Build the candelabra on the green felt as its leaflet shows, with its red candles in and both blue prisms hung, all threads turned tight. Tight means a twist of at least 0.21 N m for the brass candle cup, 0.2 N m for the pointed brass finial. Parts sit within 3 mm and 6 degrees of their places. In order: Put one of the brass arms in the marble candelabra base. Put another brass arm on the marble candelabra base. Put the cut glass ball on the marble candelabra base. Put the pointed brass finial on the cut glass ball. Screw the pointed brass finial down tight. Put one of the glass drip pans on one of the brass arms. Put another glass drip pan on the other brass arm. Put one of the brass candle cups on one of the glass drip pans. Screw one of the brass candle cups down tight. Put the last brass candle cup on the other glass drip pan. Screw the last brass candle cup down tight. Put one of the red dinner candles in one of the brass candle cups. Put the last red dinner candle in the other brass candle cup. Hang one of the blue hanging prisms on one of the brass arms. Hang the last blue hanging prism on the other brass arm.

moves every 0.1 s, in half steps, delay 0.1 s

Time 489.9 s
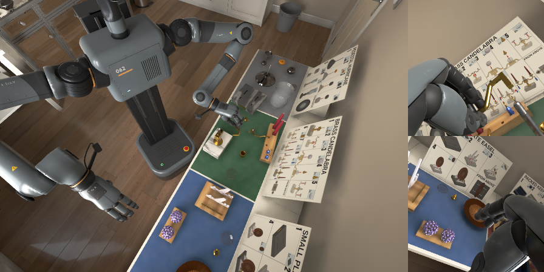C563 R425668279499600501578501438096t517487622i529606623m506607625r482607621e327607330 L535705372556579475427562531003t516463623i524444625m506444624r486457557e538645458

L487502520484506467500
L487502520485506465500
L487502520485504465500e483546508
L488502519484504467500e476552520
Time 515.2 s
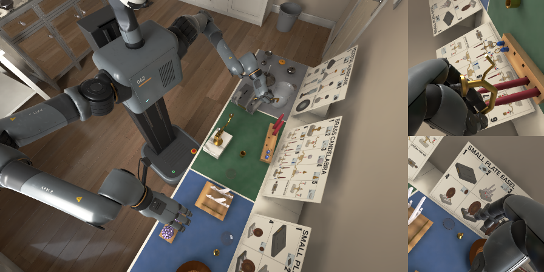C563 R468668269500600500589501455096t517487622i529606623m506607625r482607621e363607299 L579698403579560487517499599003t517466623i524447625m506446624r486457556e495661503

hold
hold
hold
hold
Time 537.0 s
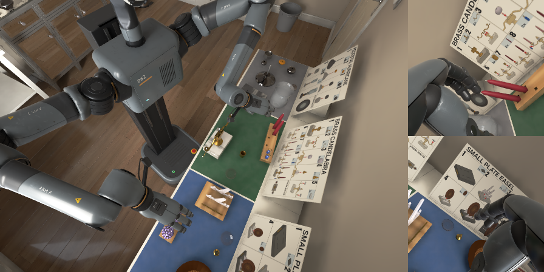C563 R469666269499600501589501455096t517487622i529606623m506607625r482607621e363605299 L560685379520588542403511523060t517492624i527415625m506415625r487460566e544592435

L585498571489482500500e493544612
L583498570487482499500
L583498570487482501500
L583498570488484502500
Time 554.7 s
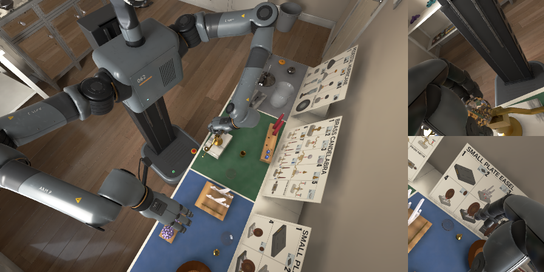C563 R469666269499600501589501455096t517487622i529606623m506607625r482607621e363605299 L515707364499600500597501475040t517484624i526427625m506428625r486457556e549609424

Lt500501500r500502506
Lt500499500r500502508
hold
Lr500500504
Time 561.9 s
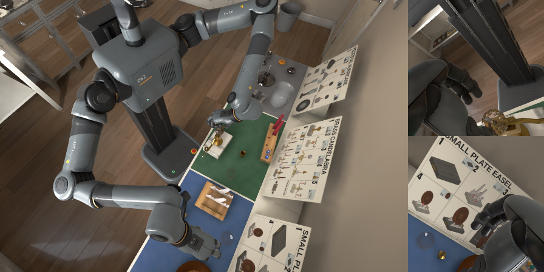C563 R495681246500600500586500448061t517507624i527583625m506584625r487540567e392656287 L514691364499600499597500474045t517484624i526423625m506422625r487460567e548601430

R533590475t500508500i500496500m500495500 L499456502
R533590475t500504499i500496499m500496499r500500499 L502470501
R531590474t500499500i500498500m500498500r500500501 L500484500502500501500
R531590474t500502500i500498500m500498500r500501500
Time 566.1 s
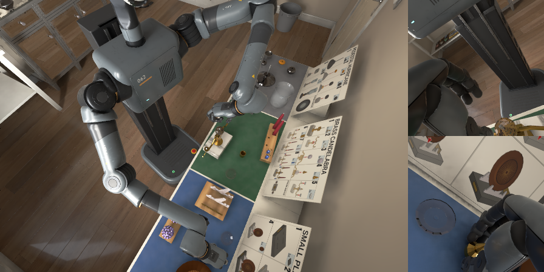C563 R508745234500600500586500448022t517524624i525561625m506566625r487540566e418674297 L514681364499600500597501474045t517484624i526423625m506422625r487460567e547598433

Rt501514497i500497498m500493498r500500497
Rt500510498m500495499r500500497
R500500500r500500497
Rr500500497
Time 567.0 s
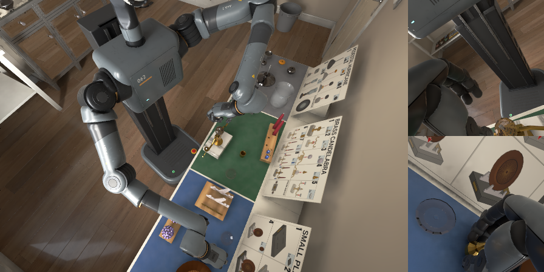C563 R508745234500600500586500448019t516527623i525562624m506564625r487540560e418674297 L514681364499600500597501474045t517484624i526423625m506422625r487460567e547598433

R499460506500498500500t501509498r500501499 L525500528e498496525
R500452515500492500500 L535500541e496494540
R499448528500484500500 L545498552
R501446544500476500500t501511498m500494498r500501499 L555498560
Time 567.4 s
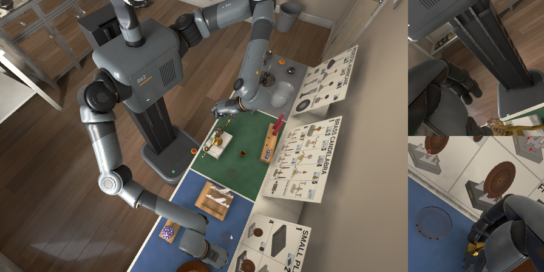C563 R508738235500600500587500451019t516527623i525562624m506564625r487541558e414673296 L519681370499600500597501474045t517484624i526423625m506422625r487460567e546598439

R502444557502468501500i500495499e464478482 L562500568
R503440564502464501500t501512497r500501499 L564500573
R502438566502462501500m500493497 L564500573503500499500
R502438566502462501500 L561500570
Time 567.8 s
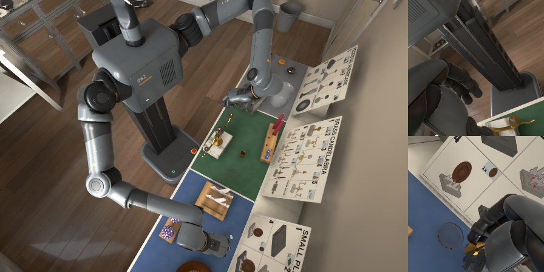C563 R508726247500600500596500471019t517527624i525562624m506564625r487542557e406669292 L532681384499600499597501474045t517484624i526423625m506422625r487460567e544600453

R504436567502460501500 L555500560e484504543
R504436567502460501500 L547500548e487502531
R502436566502462501500 L536498537e491502522
R502436566502462501500 L525498528
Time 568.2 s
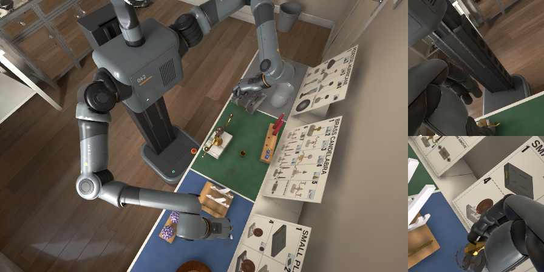C563 R509712261500600500600500499019t517528624i525562624m506564625r486542556e402665290 L544681398499600500597501475045t517484624i526423625m506422625r487460567e541601463

R504436567501460498500 L514500517
R504438567501460498500
R502442566502462501500
R502446566502462501500
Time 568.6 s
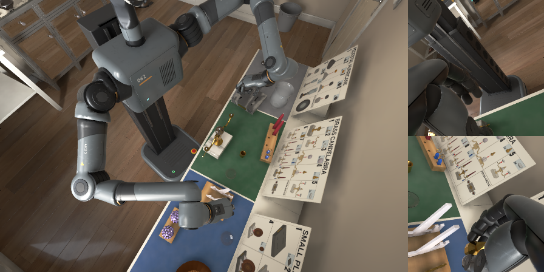C563 R510699276500600500596500528019t517528623i525562624m506564625r486542556e402660288 L548681402499600500597501474045t517484624i526423625m506422625r487460567e540602466

R504458567502462501500
R506470568502460501500
R504482567502460501500
R502490566502462501500
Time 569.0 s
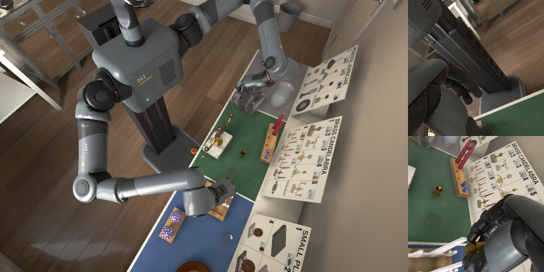C563 R510689290500600500584500554019t517528623i525562624m506564625r486542556e406658286 L547681402499600501597501474045t517484624i526423625m506422625r487460567e540602466

R502498566500462500500
R502498566500462500500
R504498567502462501500
R504500567500462500500
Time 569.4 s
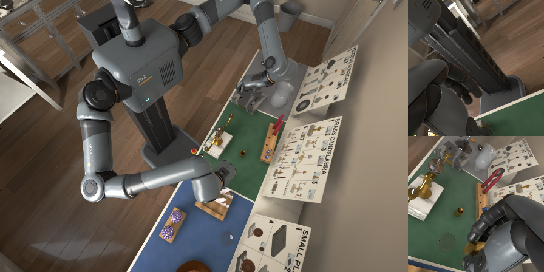C563 R511688304500600500565500576019t517528623i525562624m506564625r486542556e411659287 L547681402499600501597501474045t517484624i526423625m506422625r487460567e540602466

R502500566500462500500
R502498566500462500500
R503498564500464500500
R502500566502462501500
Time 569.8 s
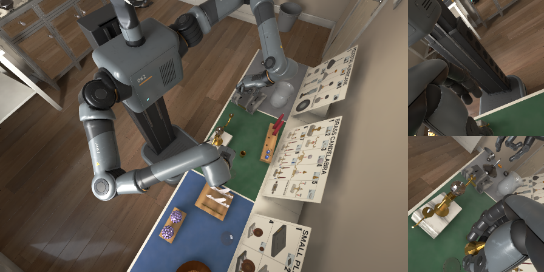C563 R511688319500600500540500592019t517528623i525562624m506564625r486542556e419659289 L548681402499600501597501474045t517484624i526423625m506422625r487460567e540602466

R502500566502462501500
R502500566500462500500
R502498566500462500500
R502498566500464500500
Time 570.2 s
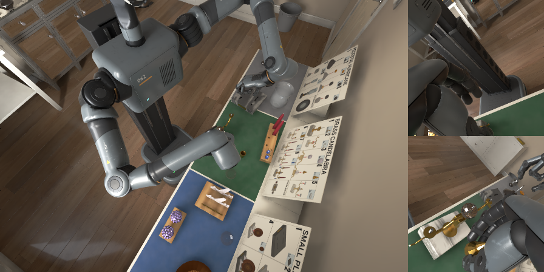C563 R512688333500600501512499599019t517528623i525562624m506564625r486542556e429660292 L548681402499600501597501474045t517484624i526423625m506422625r487460567e540602466

R502500566500464500500
R503500564500462500500
R503500564500462500500
R503498564500464500500
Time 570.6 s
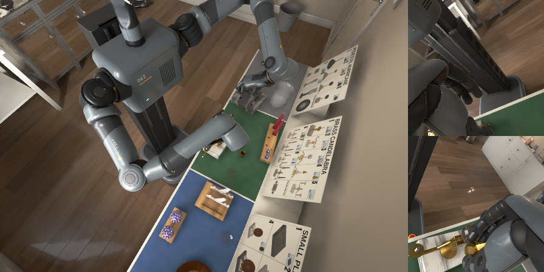C563 R512688348500600501484499599019t517528623i525562624m506564625r486542556e440659296 L547681402499600501597501474045t517484624i526423625m506422625r487460567e540602466

R502498562500466500500
R501500553500470500500
R501506539500478500500
R501516524500486500500
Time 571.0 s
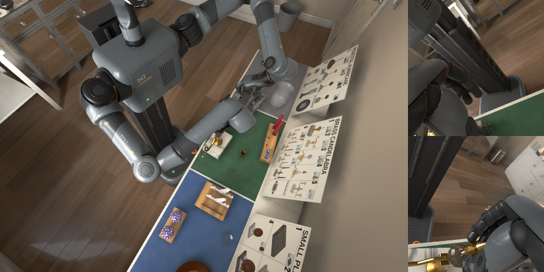C563 R513688361500600501459499591019t517528623i525562624m506564625r486542556e450658303 L548681402499600501597501474045t517484624i526423625m506422625r487460567e540602466

R500526511
R499530502
R500522500501500498500
R500510500
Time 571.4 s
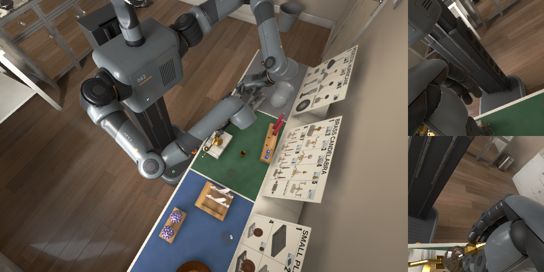C563 R513693364499600500453499588019t517528623i525562624m506564625r486542556e451660306 L548681402499600500597501474045t517484624i526423625m506422625r487460567e540602466

hold
hold
hold
R498500499499500502500
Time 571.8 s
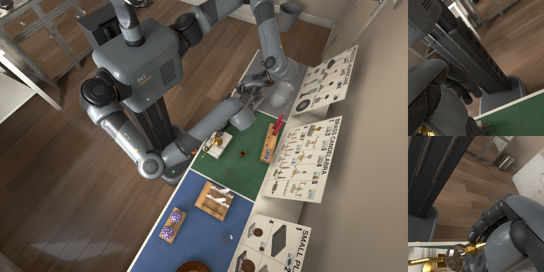C563 R513695364500600501453499588019t517528623i525562624m506564625r486542556e451661306 L548681402499600500597501474045t517484624i526423625m506422625r487460567e540602466

R499506497
R499508497499498502500
R498508499
R500506500499500502500
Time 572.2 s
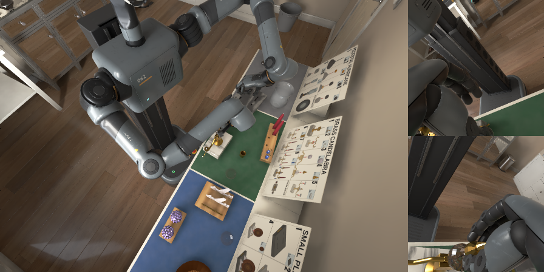C563 R513696364499600500452499588019t517528623i525562624m506564625r486542556e451661306 L548681402499600500597501474045t517484624i526423625m506422625r487460567e540602466

R500506500
R500506500e500496496
R498506499
R498506499
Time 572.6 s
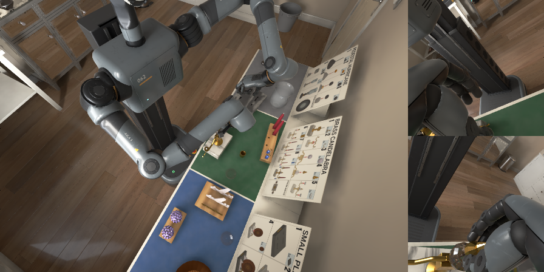C563 R513698364498600500453499588019t517528623i525562624m506564624r486542556e451661306 L547681402499600501597501474045t517484624i526423625m506422625r487460567e540602466

R500506500
R502504501
R500500500
hold
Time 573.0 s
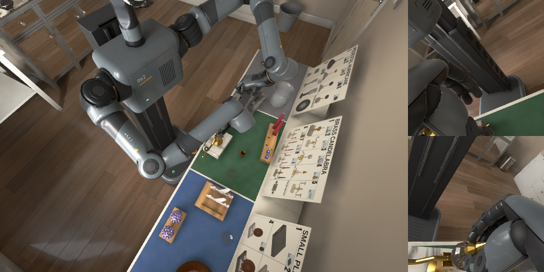C563 R513698364498600500453499588019t517527623i525562624m506563624r486542556e451661306 L547681402500600500597501474045t517484624i526423625m506422625r487460567e540602466

hold
hold
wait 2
R502500501500522500500
R502500501500548500500
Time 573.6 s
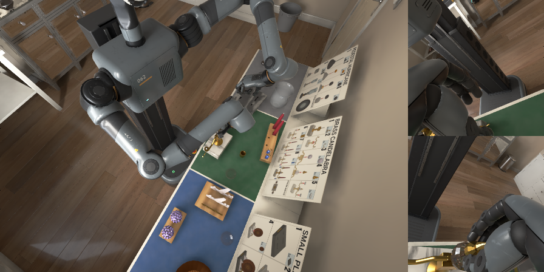C563 R513698364498600500453499588019t517527623i525562624m506563624r486542556e451661306 L547681402499600500597501474045t517484624i526423625m506422625r487460567e540602466

R502500501501576498500
R502500501499596497500
R502500501501604498500
R502502501501606498500
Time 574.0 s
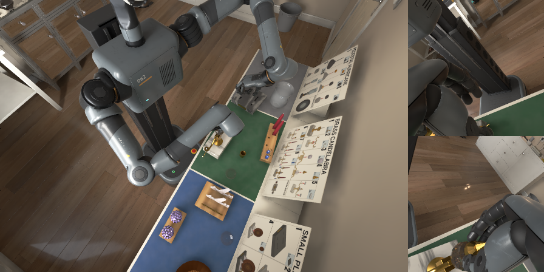C563 R513698364498600500504500600019t517528623i525562624m506563624r486542556e439666300 L547681402499600500597501474045t517484624i526423625m506422625r487460567e540602466

R502502501501606498500e433540499
R502500501500606500500
R500500500500608500500
R500500500501608498500e482556547
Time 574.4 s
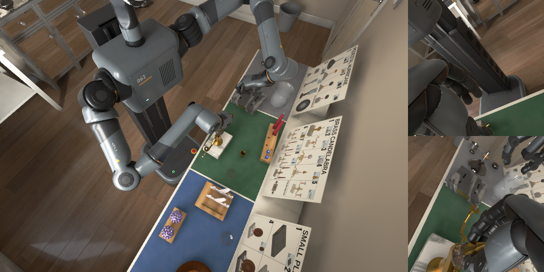C563 R513698365499600501574500567019t517528623i525562624m506564624r486542556e425674299 L547681402499600500597501474045t517484624i526423625m506422625r487460567e540602466

R500500500499606497500
R500500500498606499500
R500500500498608499500
R500500500498600499500
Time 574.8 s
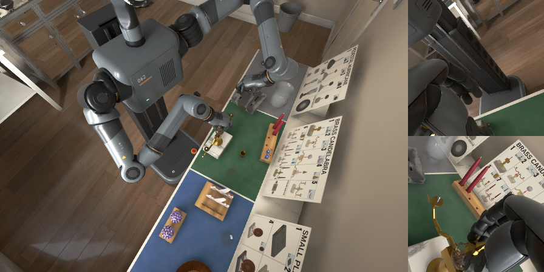C563 R513698365501600502600499493019t516528623i525562625m506564624r486542556e425685311 L548681402499600501597501474045t517484624i526423625m506422625r487460567e540602466

R498500499497562501500
R497500501499522502500
R497500501499504502500
Rt502510498i500494498m500492497
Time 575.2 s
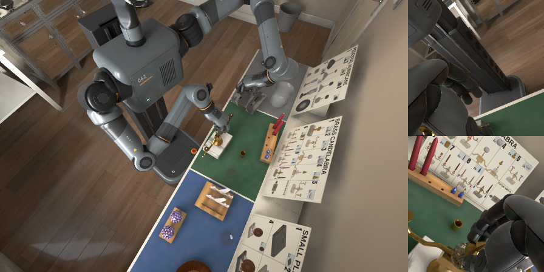C563 R514698365502600502585499448019t516528623i525562625m506564624r486542556e431690322 L548681402499600500597501474045t517484624i526423625m506422625r487460567e540602466

R497500501499496502500t501508499i500495499m500494498
R497500501499480502500t500503499i500498499m500498499
R496500500499460502500t500499500i500501500m500501500
R496502498499430502500i500501500m500501500e469476441
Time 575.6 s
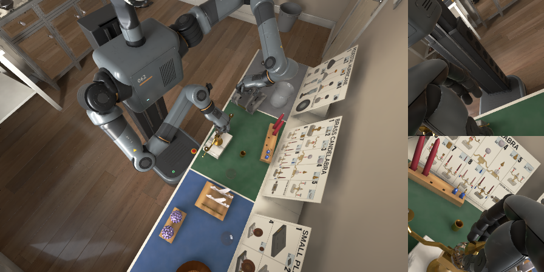C563 R514698365502600502588499452019t516528624i525562625m506564625r486542556e431689321 L548681402499600500597501474045t517484624i526423625m506422625r487460567e540602466

R496502498499404502500t500498500i500501500m500502500
R498502499499392502500t499497500i500502500m500502500
R498500499500390500500i500502500m500502500
R499500497502390501500t500499500
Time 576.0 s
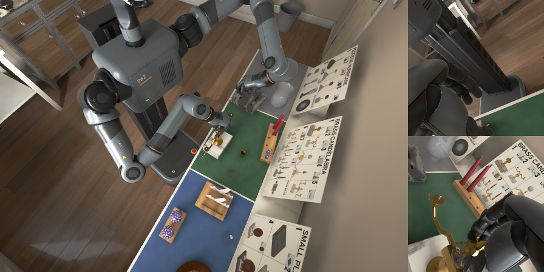C563 R513699364500600501599500515024t516525624i525565625m506567625r486542556e424683307 L547681402499600500597501474045t517484624i526423625m506422625r487460567e540602466

R501500498501390503500i500502500r500500501
R501498498502392501500i500502500r500499505e544444473
R501498498502392501500r500497506
R501498498501390503500r500498507
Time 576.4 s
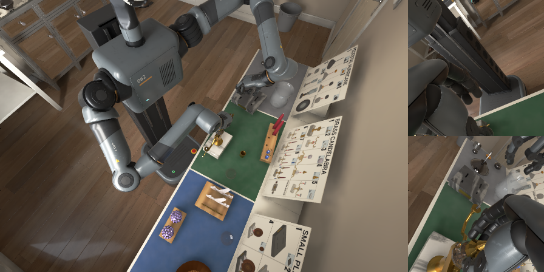C563 R513699364499600500557500582027t516524624i525567625m506568625r487542558e428670297 L547681402500600501597501474045t517484624i526423625m506422625r487460567e540602466

R503496499501388503500r500499505
R502498501501388503500r500500504
R501498503501398503500
R501496503501436503500
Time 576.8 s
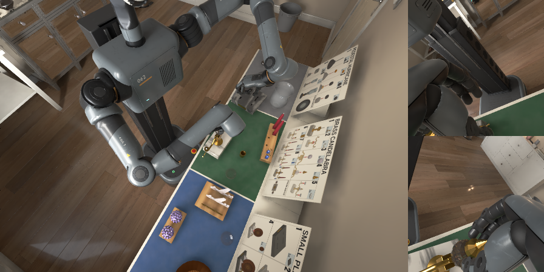C563 R513699364499600499479500598027t516524624i525568625m506568625r487540565e445661301 L547681402500600501597501474045t517484624i526423625m506422625r487460567e540602466

R500498500502476501500
hold
hold
hold
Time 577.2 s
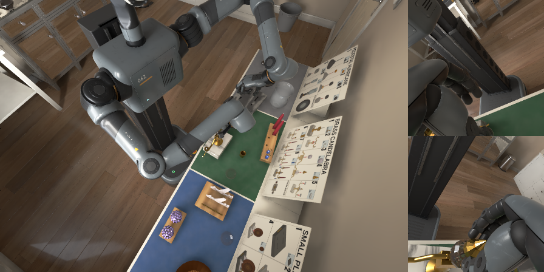C563 R513699364498600500453499588027t516524624i525568625m506568625r487540566e451659305 L548681402499600500597501474045t517484624i526423625m506422625r487460567e540602466

hold
R499498502500506500500t500505500i499494500m500495500
R499498502500514500500
R498500499500532500500t500505500i499494500m500495500
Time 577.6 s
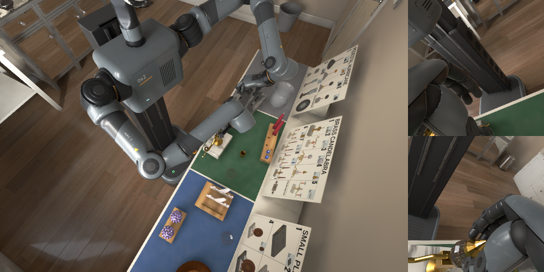C563 R513699364498600500454499589025t516525624i525567625m506567625r487540566e451659304 L548681402499600500597501474045t517484624i526423625m506422625r487460567e540602466

R498502499500552500500t501500500i500499500m500494500
R498502499500576500500t501503499i500497499m500499499
R498500499500594500500t502508498i500495498m500497498r500500499
R498500499501602498500t502513497i499493498m500496497r500500497e419534476
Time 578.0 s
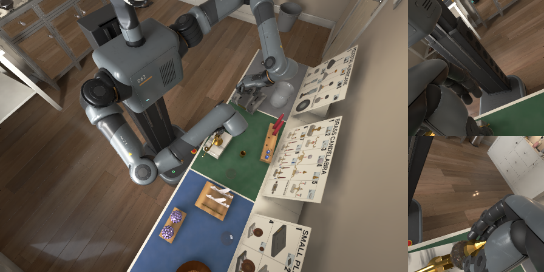C563 R513699364498600500491500600021t516526624i525564625m506563625r487540566e443662300 L548681402499600500597501474045t517484624i526423625m506422625r487460567e540602466

R497500501501604498500t502513497i499493498m500494498
R497500501501604498500r500500497
R499500502501602498500i499492498m500494498r500500497e451548514
R499498502499602497500r500500497
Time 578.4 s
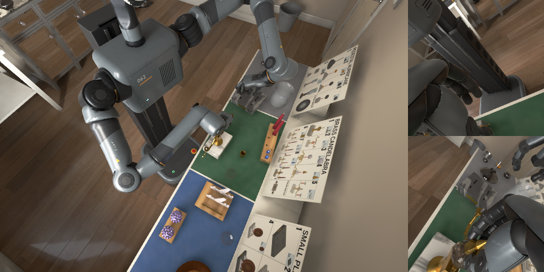C563 R513699364498600501563500578019t516528623i525563625m506563625r487540563e427669296 L547681402499600500597501474045t517484624i526423625m506422625r487460567e540602466

R498498504499604497500r500500497
R498500504499604497500
R499500502501604498500r500501497
R501498503500604500500
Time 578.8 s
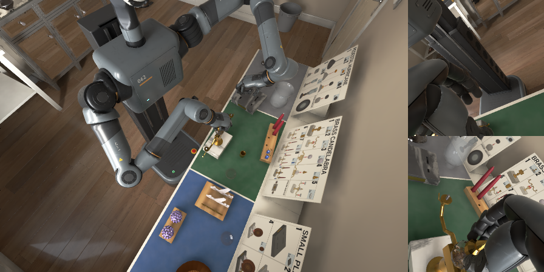C563 R513699364500600502599499511019t516528623i525563625m506563625r487540560e424681305 L548681402499600501597501474045t517484624i526423625m506422625r487460567e540602466

R500498504498598499500
R498498504498562499500r500501499
hold
R498498504497502501500
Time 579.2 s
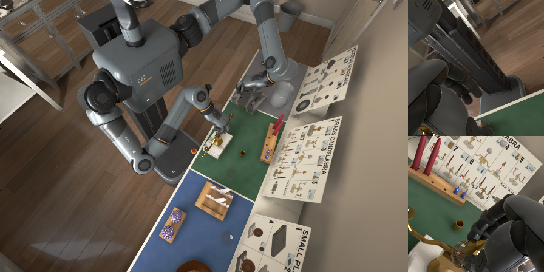C563 R513699364502600502586499449019t515528623i525563625m506564625r487541558e431688319 L548681402499600501597501474045t517484624i526423625m506422625r487460567e540602466

Rr500501499
R498498504499496502500t502509498i500494498m500495498
R499498502499482502500t501503499i500498499m500498499
R499498502500460500500t500499500i500501500m500501500r500499501
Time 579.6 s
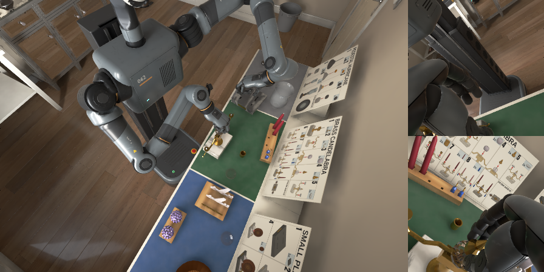C563 R513699364502600501586499448019t516528623i525563625m506564625r486542557e432688319 L548681402499600501597501474045t517484624i526423625m506422625r487460567e540602466

R499498502500430500500t500499500i500501500
R497500501499404502500t500498500i500502500m500502500
R498500499499394502500t500498500i500502500m500502500e464448426
R498500499500392500500t500497500i500503500m500503500
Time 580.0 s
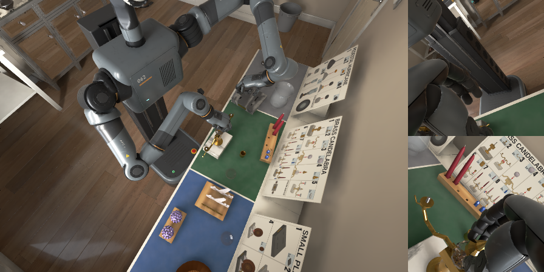C563 R513699364500600501600500495023t516526624i525565625m506566625r487541557e426684309 L547681402499600500597501474045t517484624i526423625m506422625r487460567e540602466

R499498497502392501500t500499500
R500500496502392501500i500503500r500500502
R502498496502390501500t501501500r500499505e543446475
R503498499502390501500i500501499r500499505
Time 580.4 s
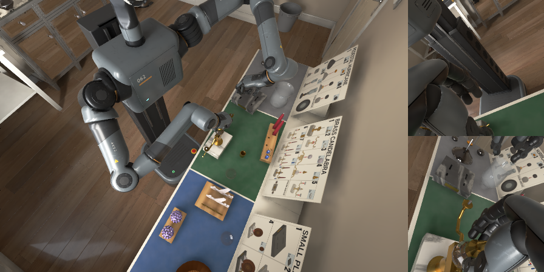C563 R513699364499600501573500569028t516524623i525568625m506569625r487541558e426670296 L547681402499600500597501474045t517484624i526423625m506422625r487460567e540602466

R502498501501390503500r500499506
R501498498501392503500i500499500
R500500500501392503500m500500499r500500503
R500500500499398502500r500500502
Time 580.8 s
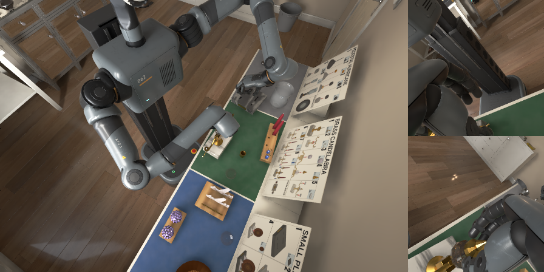C563 R513699364499600500500500600027t517525623i526569624m506569625r487540565e440661298 L548681402500600501597501474045t517484624i526423625m506422625r487460567e540602466

R500498500499434502500
hold
R498500499499496502500
hold
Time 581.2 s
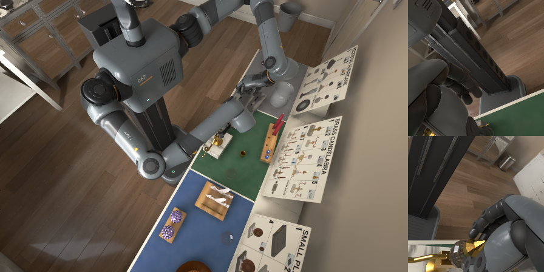C563 R513699364498600500453499588027t517525623i525568625m506569624r487540567e452657304 L548681403499600500597501474045t517484624i526423625m506422625r487460567e540602466

Rt500503500i500496500m500498500
R500500500500506500500t500505500i499494500m500496500
R500500500500516500500i499494500m500496500
R499500502500534500500t500499500i500499500m500496501
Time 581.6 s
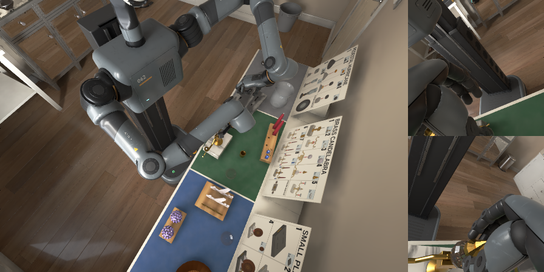C563 R513699364498600500454499589023t517526624i525566625m506567624r487540567e451657304 L548681402499600500597501474045t517484624i526423625m506422625r487460567e540602466

R497500501500552500500m500496500
R498500499500574500500m500495500
R498502499501594498500t501502499i500498499m500499499
R498502499501602498500t501507499i500495499m500497499r500500499
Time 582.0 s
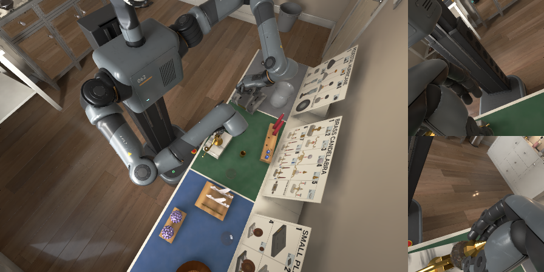C563 R513699364498600500491499600022t516525624i525565625m506563625r487540567e443660299 L548681402499600500597501474045t517484624i526423625m506422625r487460567e540602466

R498500499501602498500t501512498i499494499m500495498r500500497
R500500500501604498500t501513497i499493498m500493497e438536497
R500500500501604498500r500500497
R499500502499604497500r500500497e470556530
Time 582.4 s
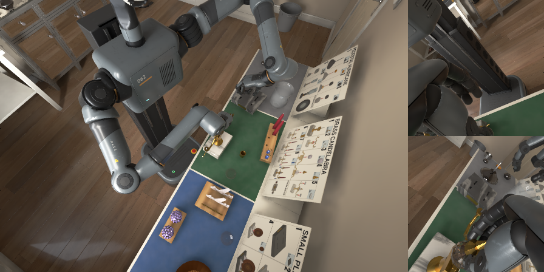C563 R513699364499600502563500578019t516528623i525563625m506564625r487540564e428667295 L547681402499600500597501474045t517484624i526423625m506422625r487460567e540602466

R499500502498604499500r500500497
R500498500500604500500r500500497
R500498500499604497500
R500500500498604499500m500492497r500501497
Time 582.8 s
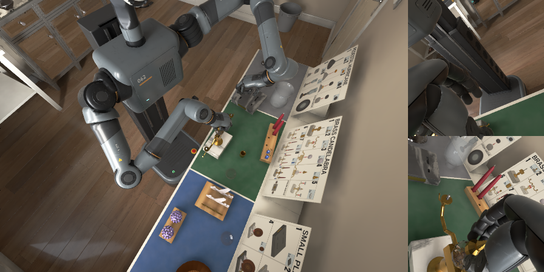C563 R513699364500600503599500511019t516528623i525563625m506564625r487540561e425679303 L548681402499600501597501474045t517484624i526423625m506422625r487460567e540602466

R499498502498598499500
R499498502498562499500
Rr500501499
hold
